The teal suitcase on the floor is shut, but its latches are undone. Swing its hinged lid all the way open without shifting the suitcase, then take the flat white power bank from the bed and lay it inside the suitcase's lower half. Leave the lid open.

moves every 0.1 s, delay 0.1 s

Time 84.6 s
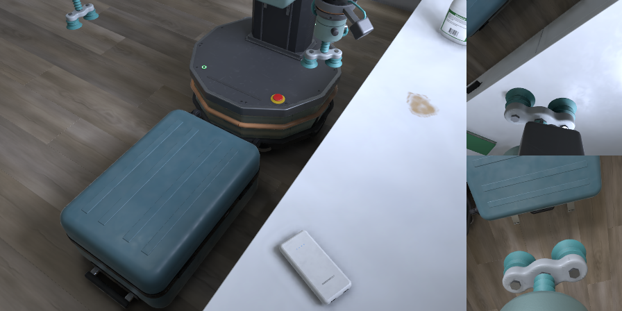C549 R413618440502600493448495415040e434539517 L537618405497600496599503511040e529528475

hold
R500502500 L500502500
R500506500e500506500 L500506500e500506500
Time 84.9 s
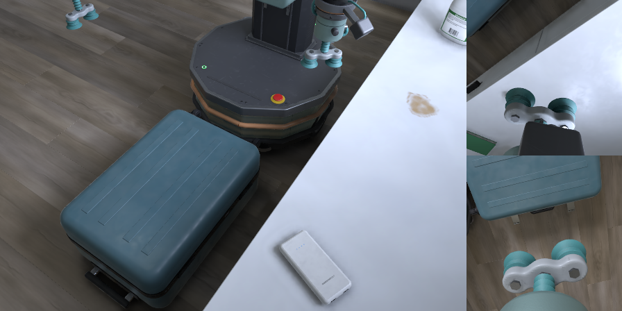C549 R413618440502600493448495415040e434539517 L537618405497600496599503511040e529528475

R500512500e500513500 L500512500e500513501
R500518500e500519500 L500518500e501519501
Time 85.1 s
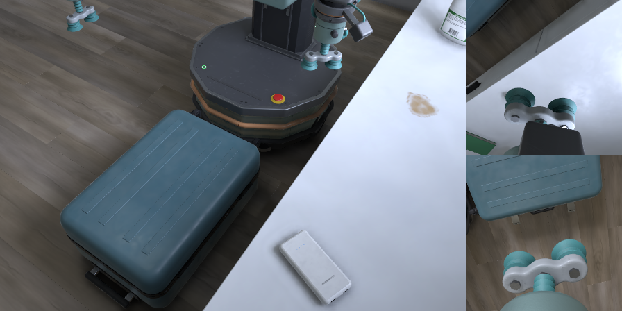C549 R413620440502600493448495415040e434539517 L537620406497600496599503511040e529529474

R500522500e500521500 L500522500e500521500
R500527500e499523499 L500526500e498523498
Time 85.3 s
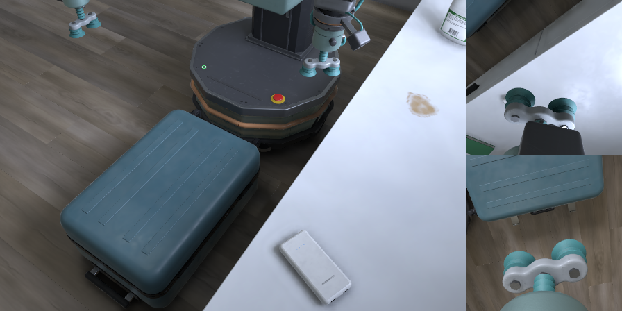C549 R413624440502600493448495415040e434543517 L537624405497600496599503511040e529533475

R500526500e499522499 L500526500e498523498
R500523500e500521500 L500523500e499522499
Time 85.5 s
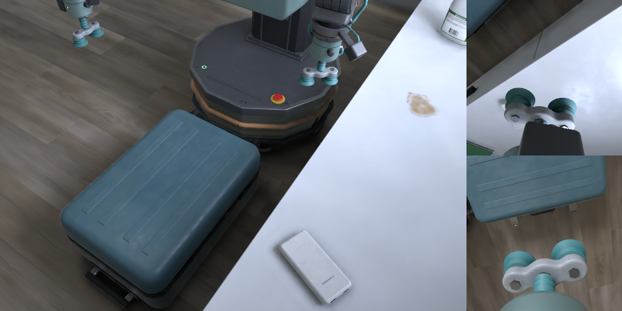C549 R413630440502600493448495415040e434548517 L537630405497600496599503511040e529537474

R500520500e500520500 L500520501e500521500
R500518500e500520500 L500519500e501520501
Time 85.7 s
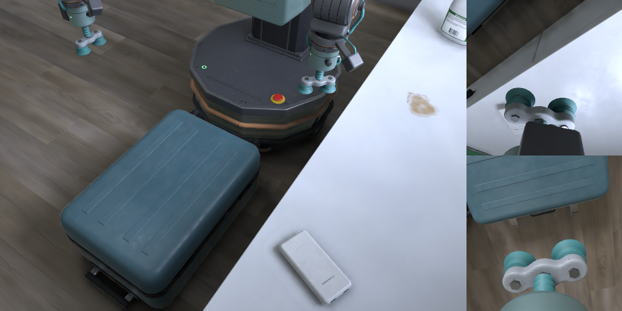C549 R413635440502600493448495415040e434553517 L537635405497600496599503511040e528542474

R500519500e500520501 L500520500e501520501
R500520500e500521500 L500520500e500521500
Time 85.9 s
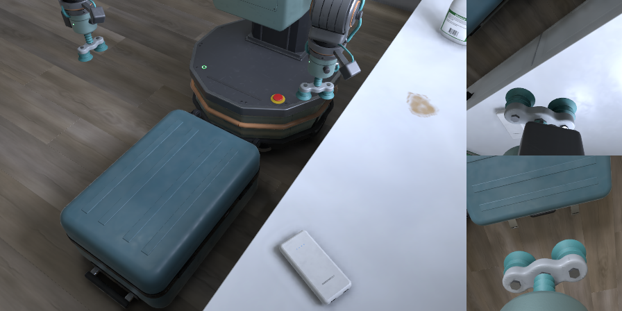C549 R413639440502600493448495415040e434558517 L537639405497600496599503511040e528547474

R500521500e500521500 L500520500e500521500
R500521500e500521500 L500520500e500521500
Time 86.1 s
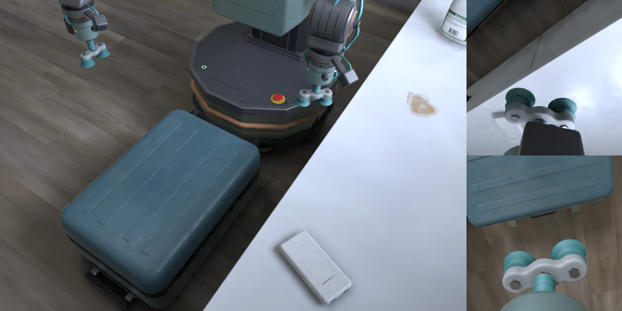C549 R413643440502600493448495415040e434562517 L537643405497600496599503511040e529551474

R500520500e501520500 L500520500e500520501
R500520500e500520500 L500520500e500520500
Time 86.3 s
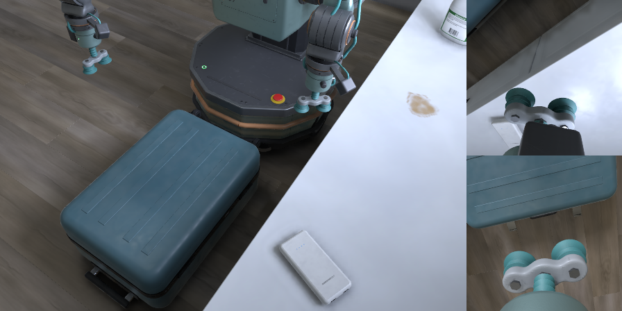C549 R413648440502600493448495415040e434567517 L537648405497600496599503511040e529556474

R500519500e500520500 L500520500e500520500
R500519500e500520501 L500520500e500520500
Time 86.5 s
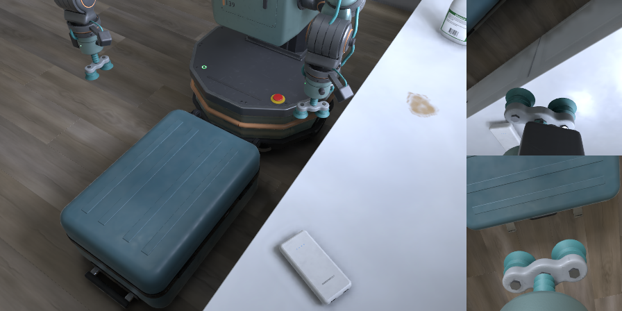C549 R413652440502600493448495415040e434571517 L537652405497600496599503511040e529560474

R500519500e500520500 L500520500e500520501
R500517500e501520501 L500517501e501519502
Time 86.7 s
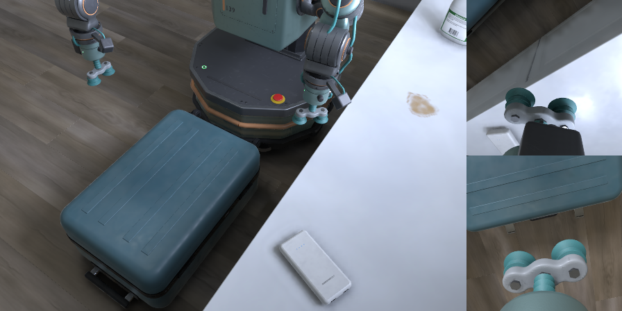C549 R413656440502600493448495415040e434575517 L537657405497600496599503511040e528564474

R500513500e501517502 L500512501e502517503
Re501509501 L500505500e502509502
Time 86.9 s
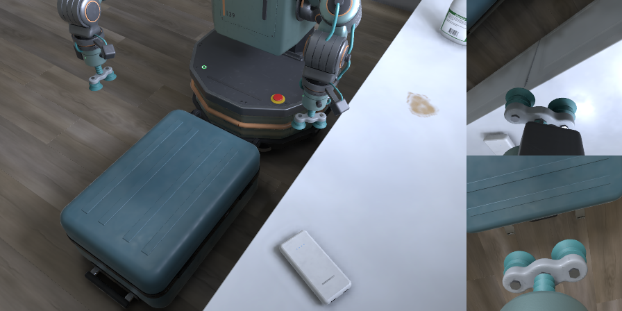C549 R413660439502600493448495415040e434580517 L537660406497600496599503511040e529569474

Le501503500
hold
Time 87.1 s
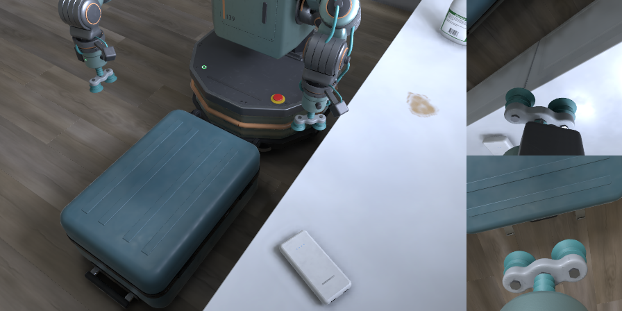C549 R413661439502600493448495415040e434582518 L537661405497600496599503511040e529571475

L500501500
hold
hold
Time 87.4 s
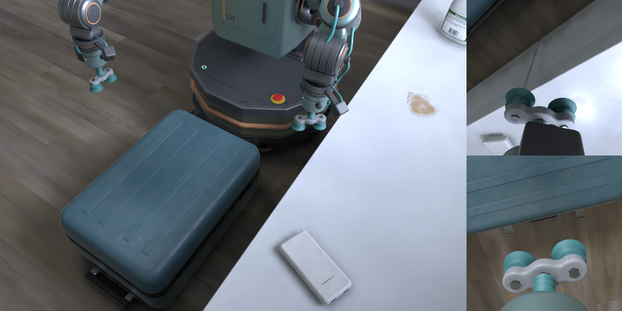C549 R413661439502600493448495415040e434582517 L537661405497600496599503511040e529571475

R500506501499500499500
R499514503498500497500
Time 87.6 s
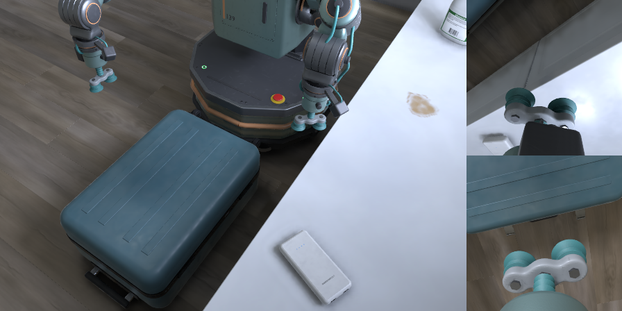C549 R413661439502600492448495415040e434582517 L537661405497600496599503511040e529571475

R496528506495500493500
R493542509492500488500
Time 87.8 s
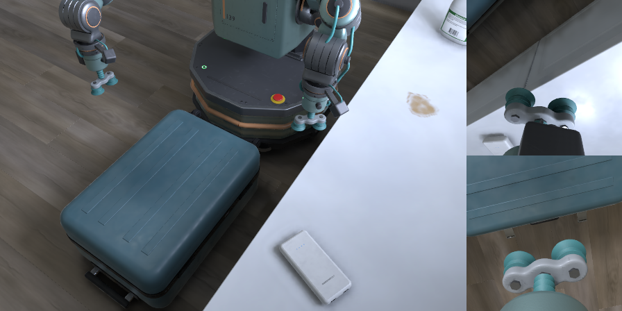C549 R413665440505599491448495415040e432582518 L537661405497600496599503511040e529571475

R492548510489500483500
R491547511487500480500
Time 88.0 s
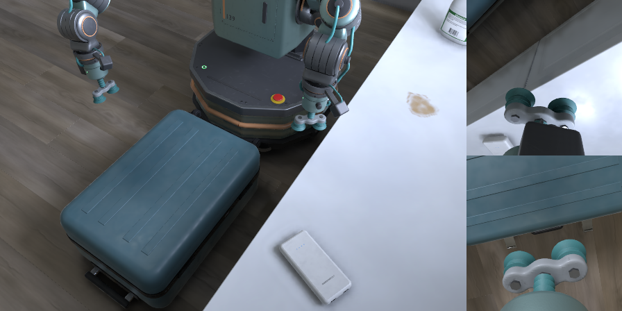C549 R411675442516598484448495415040e424585520 L537661405497600496599503511040e529571475

R491542511485500479500
R492538510485500478500
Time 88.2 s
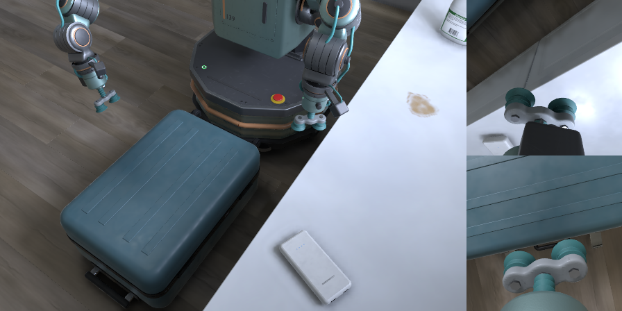C549 R409685445531592475447495415040e411591523 L537661405497600496599503511040e529571475

R492535509486500478500
R492533509486500478500
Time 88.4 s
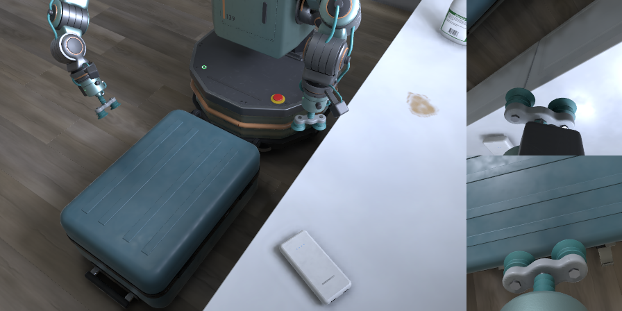C549 R408692446545583466446495416040e399600528 L537661405497600496599503511040e529571475

R493532508485499478500
R493532508485499478500
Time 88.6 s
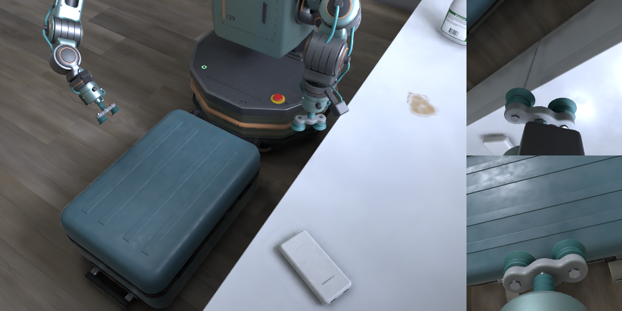C549 R406699448558570459445496416040e389611532 L537661405497600496599503511040e529571475

R494533508486500478500
R494535508486500478500
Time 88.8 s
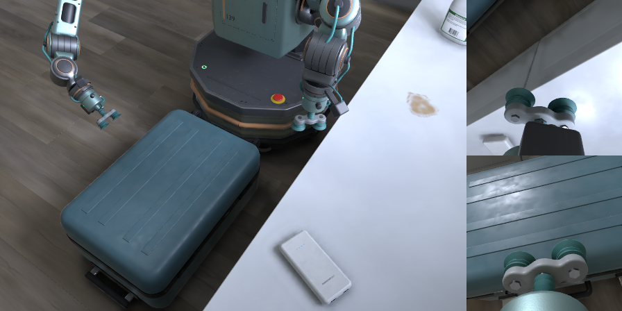C549 R405706450569555453445497416040e381625536 L537661405497600496599503511040e529571475

R494538507486499478500
R495542507486499478500
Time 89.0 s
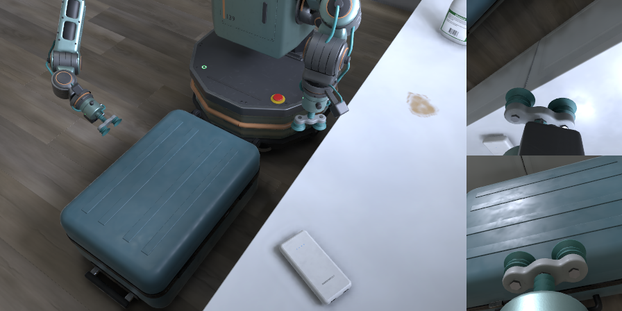C549 R403714451577539449445498416040e377641539 L537661405497600496599503511040e529571475

R498546505487499480500
R502550503489499482500
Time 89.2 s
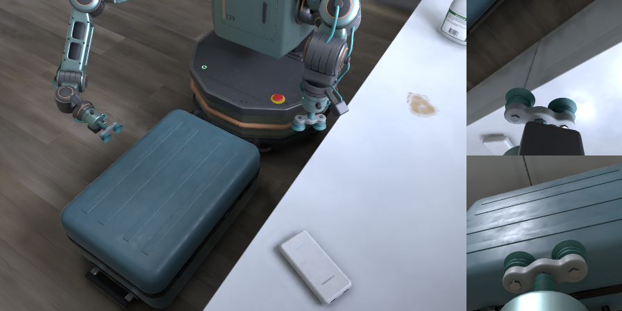C549 R402723453582521447446499416040e377660541 L537661405497600496599503511040e529571475

R506549500492500486500
R510544497495501491500
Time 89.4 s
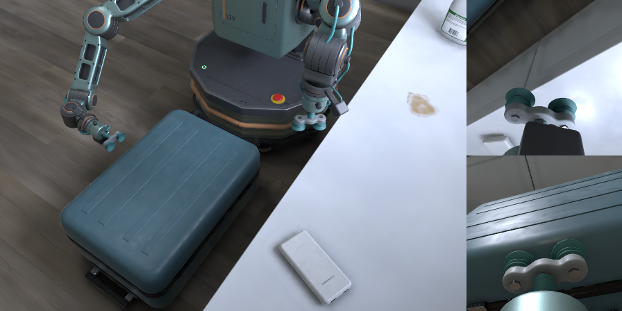C549 R402734453584507446446499416040e383681541 L537661405497600496599503511040e529571475

R511532494497500495500
R511520494
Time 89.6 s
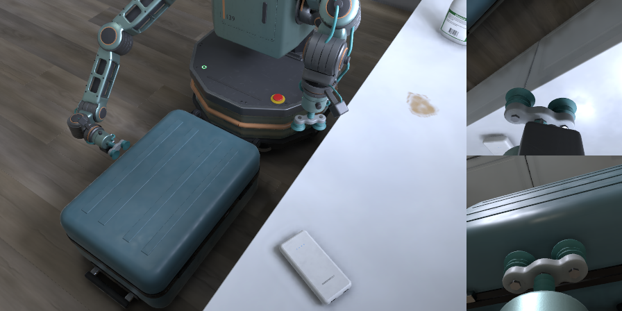C549 R404742453584501446446500416040e391695539 L537661405497600496599503511040e529571475

R507509495
R503502497
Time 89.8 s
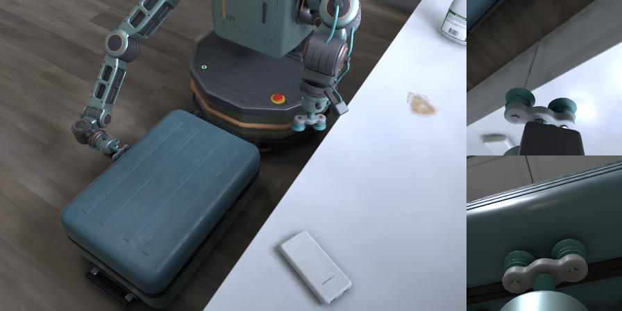C549 R406746452584500446446500416040e397701537 L537661405497600496599503511040e529571475

hold
hold
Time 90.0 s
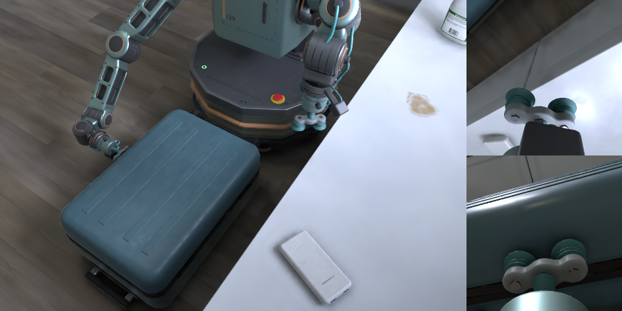C549 R406746452584500446446500416040e398701536 L537661405497600496599503511040e529571475

hold
hold
R500500499
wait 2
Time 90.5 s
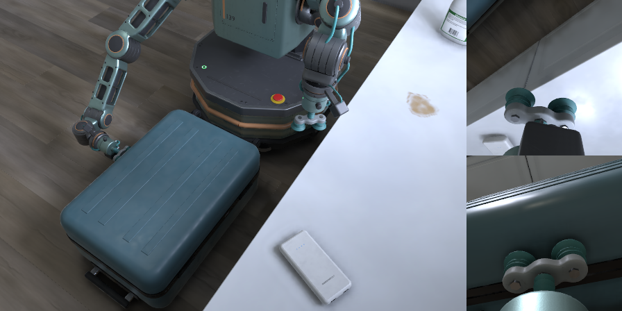C549 R406746451584500446446500416040e398701536 L537661405497600496599503511040e529571475

R500499500500500500460
R501499499
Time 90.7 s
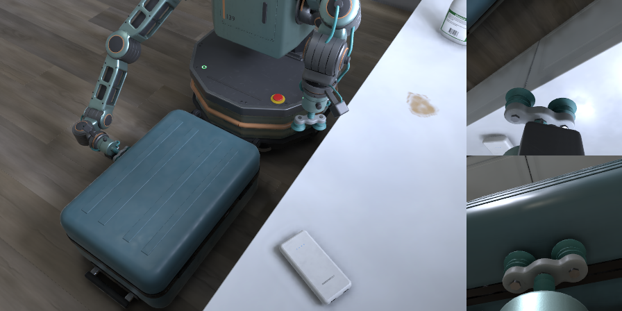C549 R407746451584500446446500416040e398701536 L537661405497600496599503511040e529571475

R502500498
R504500498
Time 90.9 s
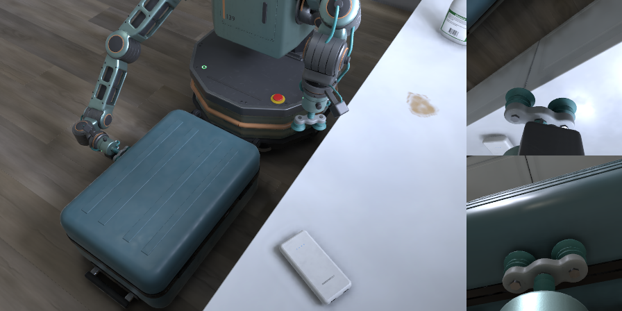C549 R407746451584500446446500416000e398701536 L537661405497600496599503511040e529571475

R504500498
R503500497
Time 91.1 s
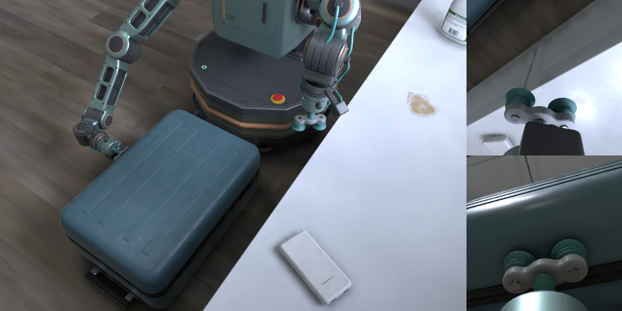C549 R408746451584500446446500416000e398701535 L537661405497600496599503511040e529571475

R503500497
R504500497
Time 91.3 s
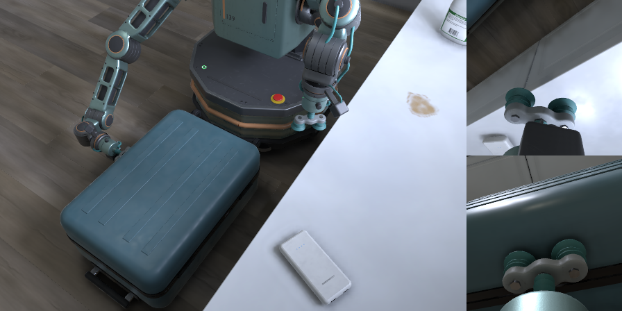C549 R408746450584500446446500416000e398701535 L537661405497600496599503511040e529571475

R505500497
R498500501
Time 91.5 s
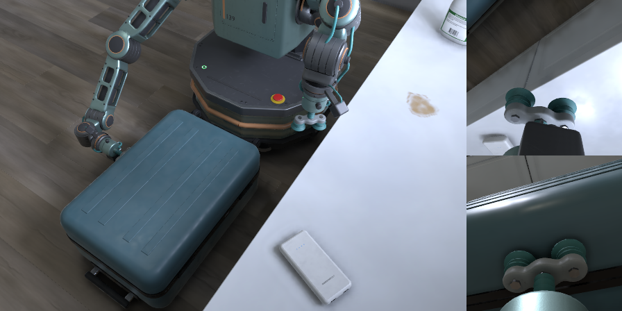C549 R409746449584500446446500416000e398701535 L537661405497600496599503511040e529571475

hold
hold
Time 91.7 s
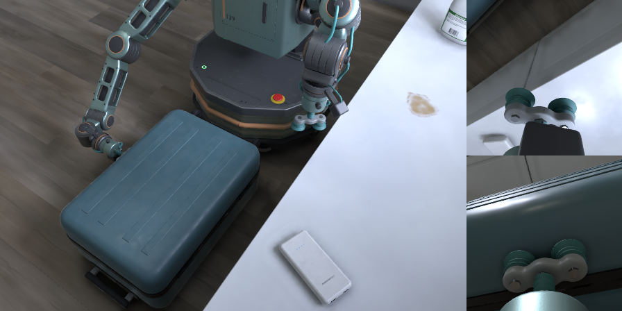C549 R409746449584500446446500416000e398701535 L537661405497600496599503511040e529571475

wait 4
Le517493501
Le534486500
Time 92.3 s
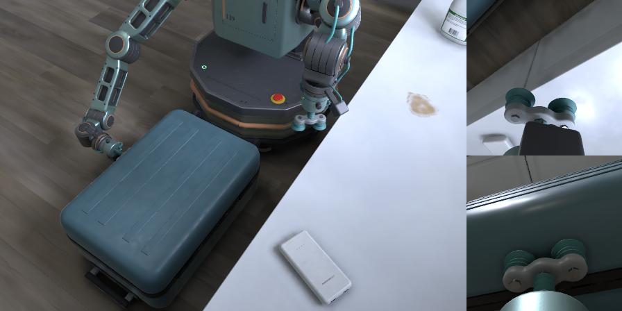C549 R409746449584500446446500416000e398701535 L537661405497600496599503511040e529571475

Le541486499
Le541489497
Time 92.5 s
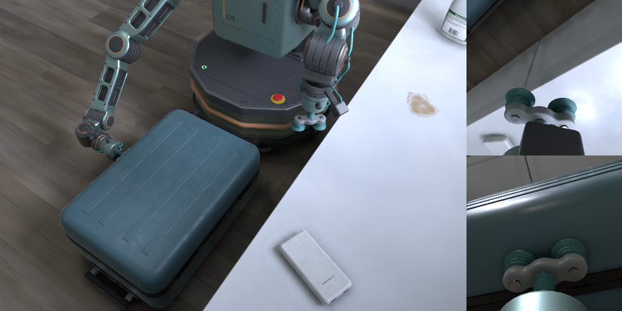C549 R409746449584500446446500416000e398701535 L537661405497600496599503511040e536568475

Le542493494
Le542496491
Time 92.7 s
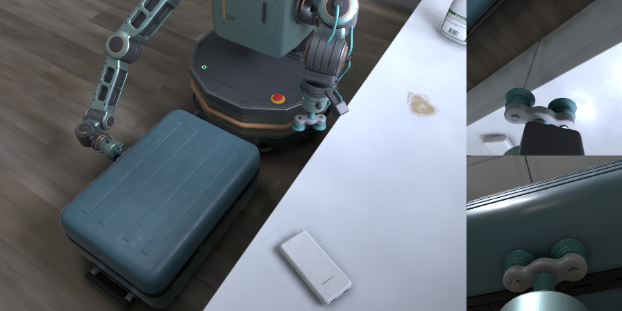C549 R409746449584500446446500416000e398701535 L537661405497600496599503511040e545566475

Le541499489
Le540503487
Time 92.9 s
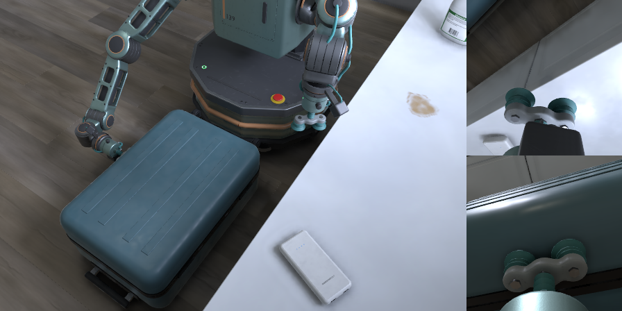C549 R409746449584500446446500416000e398701535 L537661406497600496599503511040e554565473

L500500500e539507484
Le538510482
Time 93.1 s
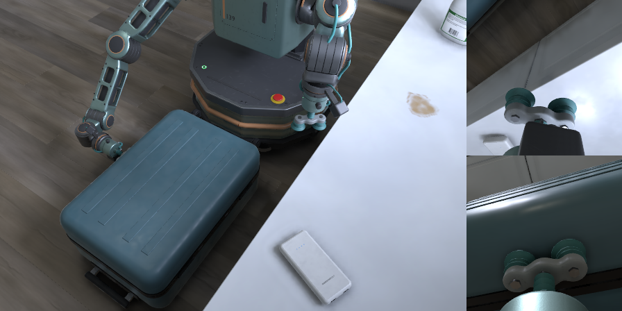C549 R409746449584500446446500416000e398701535 L537661406497600496599503511040e563565471

Le536513479
Le534516478
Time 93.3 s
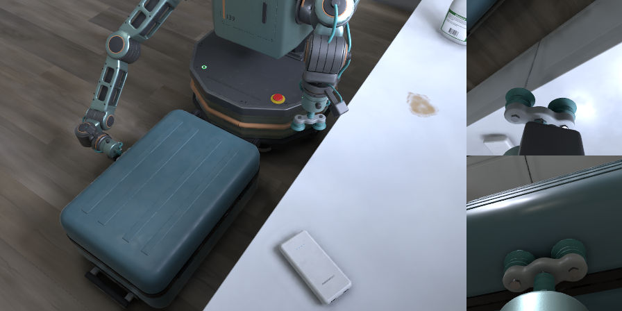C549 R409746449584500446446500416000e398701535 L537661406497600496599503511040e572567467

R499496500501500501500 L497500502500499500500e522513483
R501489499502500503500 L492500505499497499500e506506492
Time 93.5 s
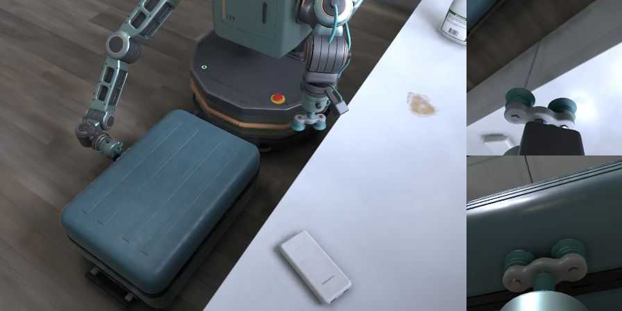C549 R409746449584500446446500416000e398701535 L537661406497600496599504511040e579571463

R504474496504500506500 L482499511498494499500
R507459494507500510500 L471499517496490499500
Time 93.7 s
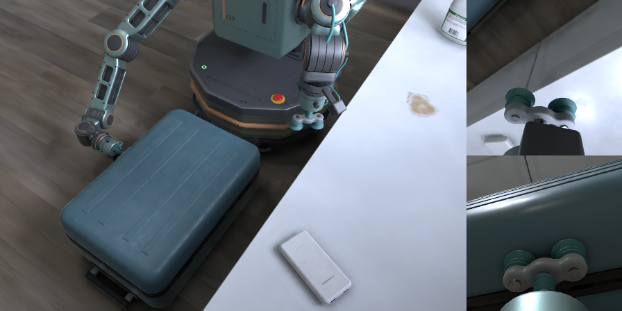C549 R409745449584502446446500416000e395698536 L535661406497600495599503513040e582572461

R509451493508499512500 L466499520494487499500
R511450493509499512500 L466499520493486498500
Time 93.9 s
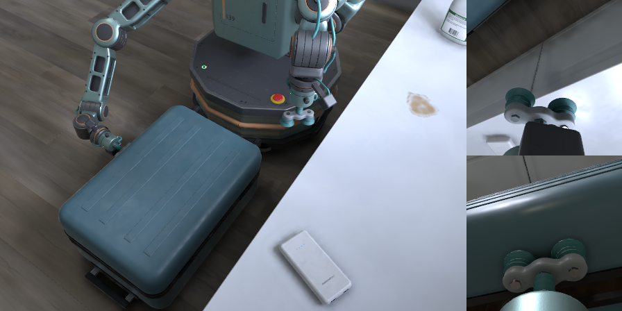C549 R411737448583511445445500417000e386684536 L529661410499600492598503519040e578571461

R513450492509498512500 L469499519493486499500
R515451490509498512500 L471498518493487500500
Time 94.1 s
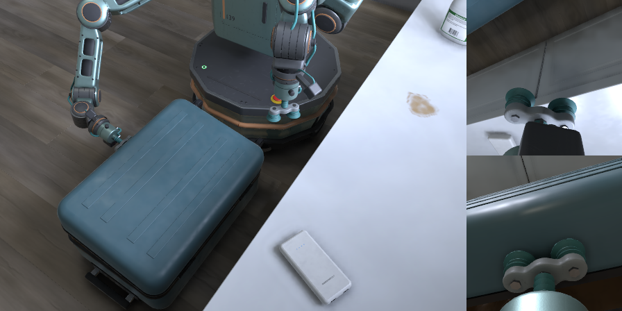C549 R413727446581522446444500417000e381666535 L522661414502599487596502529040e572570463

R518452488509498512500 L472498517493487500500
R520454487509498512500 L472498518492487500500
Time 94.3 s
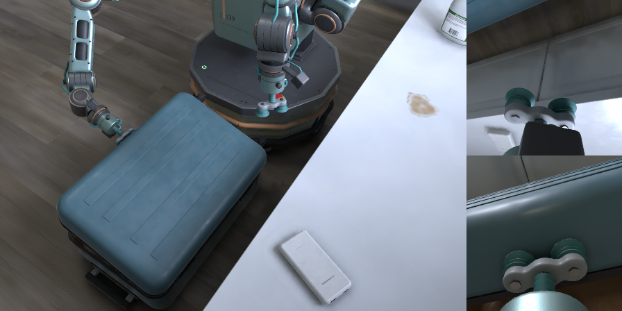C549 R417717444578534447444500417000e380649533 L515660417504598482592504539040e567568464

R522456485509498512500 L473498518492487500500e474496510
R524457484509498512500 L474497519492487501500
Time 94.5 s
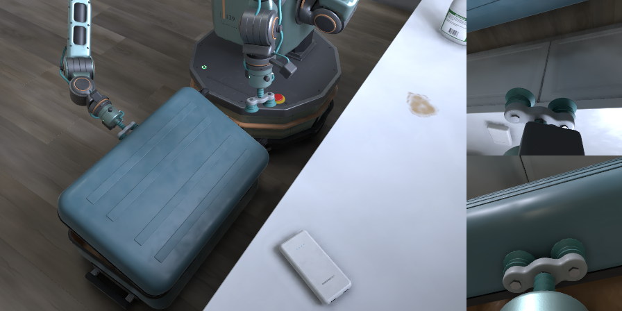C549 R421708442574544450444499417000e382636530 L509660421506597476588506547040e561567467

R527459482509498512500 L474497519492487501500
R527460482509498511500 L474497520492487501500
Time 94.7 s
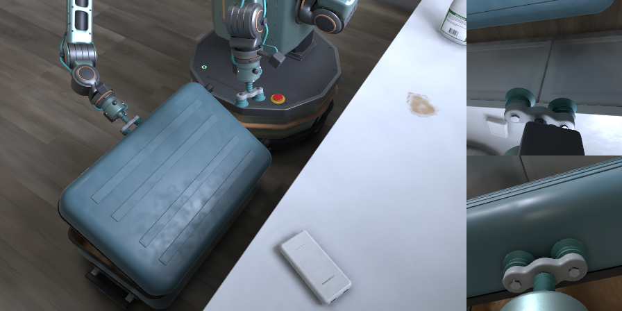C549 R426699438569555453445499417000e387623527 L503659425509595471583509555040e555567469

R529462481509499511500 L473498522491487502500
R531464479509499511500 L473498524491488502500
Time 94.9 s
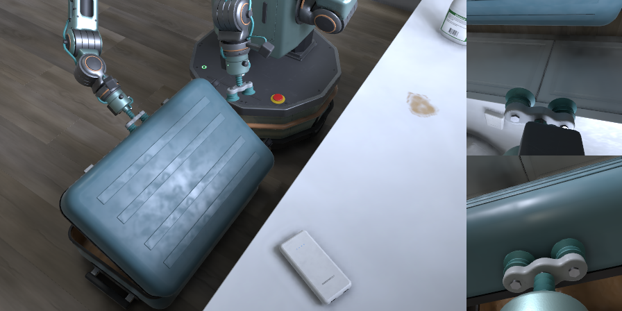C549 R432691434564564457445500417000e393613523 L497659429511594466577513562040e548566472

R533467478509499511500 L472498527491489502500
R534470477508499511500 L472499530491489502500e468504522
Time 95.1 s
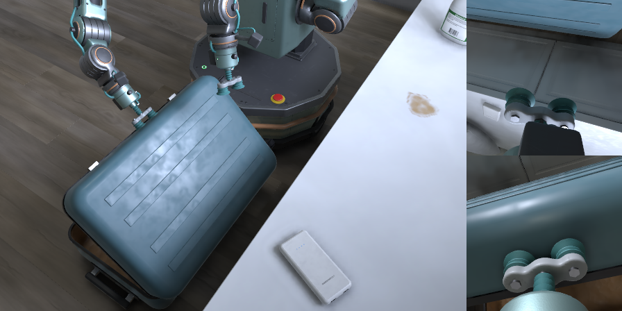C549 R439684430557573462445500417000e402605519 L491658434513591461571519568040e541566477

R535472476508499512500 L474504532492492501500e470508511
R537475475508499512500 L479513530494497500500e472512502
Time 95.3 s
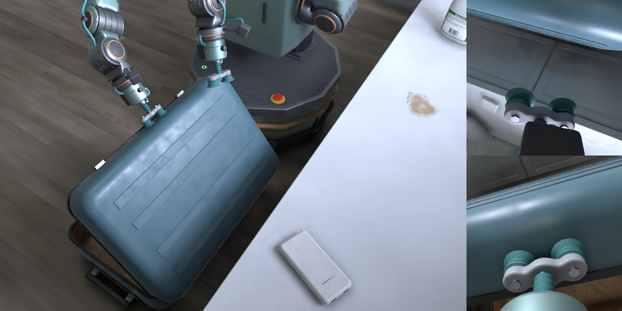C549 R446678425550580467445500417000e412600514 L485658440516588456565524572040e534567482

R531480479506499510500 L488517520497499499500e478513493
R522487486504499506500 L496516506e487510487
